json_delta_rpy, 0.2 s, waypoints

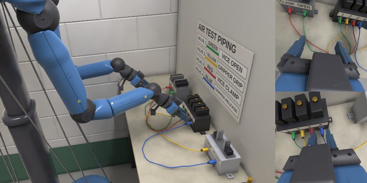R 606 -134 88, 68 -9 -72, -13 -99 0, 30. L 503 93 137, 69 -10 -72, -14 -99 0, 94. Base. Camera 165 -953 770, 22 83 -51, 96 -28 -5

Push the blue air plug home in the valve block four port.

{"right": {"position": {"x": 0.9, "y": -0.8, "z": -0.3}, "rotation": {"roll": 0.2, "pitch": 0.0, "yaw": 0.1}}, "left": {"position": {"x": 0.4, "y": -0.7, "z": -0.4}, "rotation": {"roll": 0.2, "pitch": 0.0, "yaw": 0.1}}, "base": {"forward": 0.1, "left": -0.1, "turn_left": 0.0}}
